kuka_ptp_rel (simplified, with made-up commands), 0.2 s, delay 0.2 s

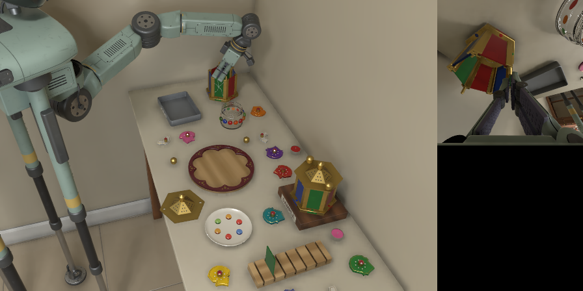R joints -12 108 107 56 75 112 21, 810 -77 897, -22 39 -89, -87 -49 0, 2. Torso joints 605. Base. Camera -213 -1068 1775, 54 52 -66, 70 -71 2

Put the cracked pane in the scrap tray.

PTP_REL {A1 0.22, A2 2.23, A3 -1.01, A4 -1.64, A5 -0.67, A6 2.10, A7 1.45}
GRIP(0.0)
